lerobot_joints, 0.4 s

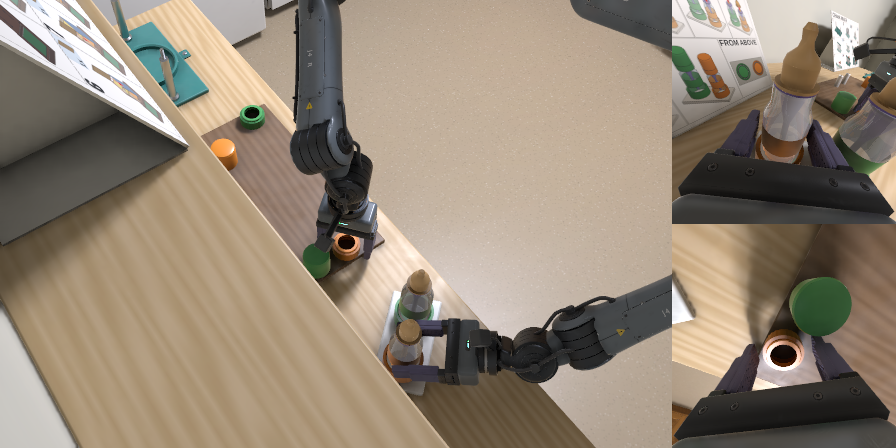R joints 23 54 -58 94 -62 -34 -84, 344 -334 25, 0 0 -100, 24 -97 0, 74. L joints 34 8 -85 50 6 24 -140, 495 -142 70, 36 -90 -24, -93 -37 -1, 66. Torso joints 678. Base. Camera 977 -1 1197, -47 -27 -84, -50 86 1
{"right_j1.pos": 23.0, "right_j2.pos": 54.5, "right_j3.pos": -58.1, "right_j4.pos": 94.0, "right_j5.pos": -61.7, "right_j6.pos": -34.2, "right_j7.pos": -84.3, "right_grip.pos": 78, "left_j1.pos": 34.4, "left_j2.pos": 8.1, "left_j3.pos": -85.4, "left_j4.pos": 50.3, "left_j5.pos": 5.6, "left_j6.pos": 23.8, "left_j7.pos": -140.4, "left_grip.pos": 70, "t1.pos": 678.2, "forward.pos": 0.0, "left.pos": 0.0, "turn_left.pos": 0.0}

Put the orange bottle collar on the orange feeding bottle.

{"right_j1.pos": 23.0, "right_j2.pos": 54.5, "right_j3.pos": -58.1, "right_j4.pos": 94.0, "right_j5.pos": -61.6, "right_j6.pos": -34.2, "right_j7.pos": -84.4, "right_grip.pos": 36, "left_j1.pos": 34.4, "left_j2.pos": 8.2, "left_j3.pos": -85.5, "left_j4.pos": 50.4, "left_j5.pos": 5.6, "left_j6.pos": 23.7, "left_j7.pos": -140.4, "left_grip.pos": 28, "t1.pos": 678.2, "forward.pos": 0.0, "left.pos": 0.1, "turn_left.pos": 0.0}
